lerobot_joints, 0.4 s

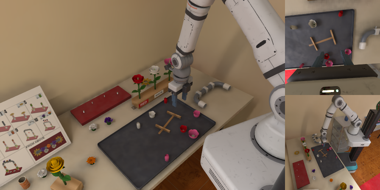R joints -12 45 120 -1 14 -7, 495 91 853, 1 0 -100, 34 -94 0, 55. Torso joints 596. Base. Camera -202 500 1553, 73 -24 -63, -36 -93 -6
{"j1.pos": -11.9, "j2.pos": 44.8, "j3.pos": 120.1, "j4.pos": -0.7, "j5.pos": 14.4, "j6.pos": -7.4, "grip.pos": 50, "t1.pos": 596.2, "forward.pos": 0.0, "left.pos": 0.0, "turn_left.pos": 0.0}

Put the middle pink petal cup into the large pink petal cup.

{"j1.pos": -13.4, "j2.pos": 47.9, "j3.pos": 133.6, "j4.pos": 1.6, "j5.pos": -2.0, "j6.pos": -8.1, "grip.pos": 50, "t1.pos": 596.2, "forward.pos": -0.2, "left.pos": 0.0, "turn_left.pos": 0.0}
